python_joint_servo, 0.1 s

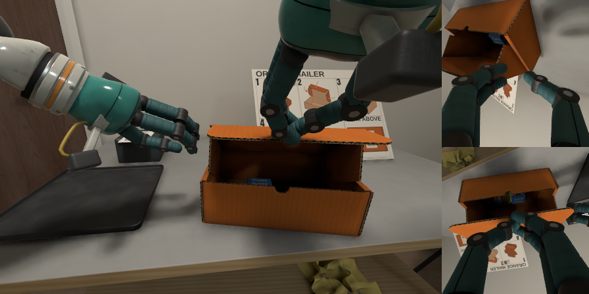R joints 119 48 -86 140 59 -87 32, 408 -30 182, 60 11 -79, -3 99 11, 0, tips 0 -1 143, 12 2 145, -12 2 146. L joints 30 39 -6 136 -131 73 124, 472 128 133, 60 -57 -56, 39 82 -41, 24, tips 0 21 145, 12 -20 147, -12 -20 147. Torso joints 430. Base. Head 10 19. Camera 194 16 228, 93 16 -32, 17 -99 0
right.servo_j([2.072, 0.843, -1.498, 2.447, 1.036, -1.523, 0.558])
right.gripper.move(0.000)
right.move_thumb(0.000, -0.001, 0.143)
right.move_index(0.012, 0.002, 0.145)
right.move_middle(-0.012, 0.002, 0.146)
left.servo_j([0.528, 0.689, -0.102, 2.369, -2.290, 1.266, 2.165])
left.gripper.move(0.024)
left.move_thumb(0.000, 0.021, 0.145)
left.move_index(0.012, -0.020, 0.147)
left.move_middle(-0.012, -0.020, 0.147)
torso.move(0.430)
base.move(0.000, 0.000, 0.000)
head.move(0.172, 0.330)

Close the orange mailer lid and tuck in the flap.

right.servo_j([2.070, 0.844, -1.500, 2.445, 1.033, -1.521, 0.557])
right.move_thumb(0.000, 0.012, 0.136)
right.move_index(0.012, -0.008, 0.140)
right.move_middle(-0.012, -0.010, 0.140)
left.servo_j([0.697, 0.731, -0.116, 2.252, -2.187, 1.426, 2.251])
left.move_thumb(0.000, 0.022, 0.145)
